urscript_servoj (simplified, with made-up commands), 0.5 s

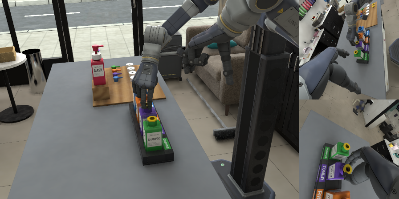R joints -11 56 -58 73 38 -68 6, 473 192 152, 7 -4 -100, 48 88 0, 23, tips 14 26 124, 24 63 125, 7 65 125, -10 43 56, -22 42 51. L joints 85 82 -54 78 110 -108 -59, 381 447 351, 0 0 -100, -48 87 0, 96, tips 15 12 123, 23 -106 124, 6 -106 125, -10 -40 66, -21 -39 60. Torso joints 647. Base. Camera 683 1043 627, -22 -86 -46, -96 26 -3
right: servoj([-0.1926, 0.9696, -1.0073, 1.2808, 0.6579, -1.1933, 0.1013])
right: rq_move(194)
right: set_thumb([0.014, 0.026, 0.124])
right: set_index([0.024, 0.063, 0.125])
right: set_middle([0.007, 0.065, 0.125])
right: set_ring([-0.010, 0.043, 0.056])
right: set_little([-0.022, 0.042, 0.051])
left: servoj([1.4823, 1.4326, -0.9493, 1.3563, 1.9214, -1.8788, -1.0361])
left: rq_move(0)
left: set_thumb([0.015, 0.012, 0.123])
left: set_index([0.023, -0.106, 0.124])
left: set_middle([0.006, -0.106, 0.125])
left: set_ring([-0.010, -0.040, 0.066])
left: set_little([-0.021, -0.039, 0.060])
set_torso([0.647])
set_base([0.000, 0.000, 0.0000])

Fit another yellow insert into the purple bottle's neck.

right: servoj([-0.1914, 0.9837, -0.9794, 1.2687, 0.7104, -1.2124, 0.0841])
right: rq_move(167)
right: set_thumb([0.014, 0.020, 0.124])
right: set_index([0.024, 0.069, 0.125])
right: set_middle([0.007, 0.071, 0.125])
right: set_little([-0.022, 0.041, 0.051])
left: servoj([1.4820, 1.4328, -0.9492, 1.3569, 1.9216, -1.8786, -1.0351])
left: set_middle([0.005, -0.106, 0.125])
left: set_little([-0.021, -0.039, 0.061])
